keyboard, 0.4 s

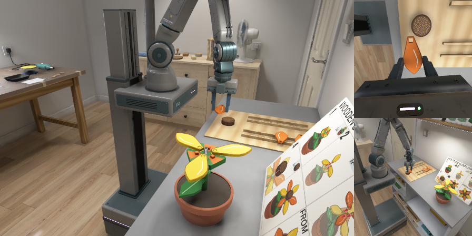R 178 358 884, 0 100 1, 95 0 -33, 44. Base. Camera 460, 0 41 91, 100 0 0

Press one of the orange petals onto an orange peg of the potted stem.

> a50 r28 s73 e11 j1 x12
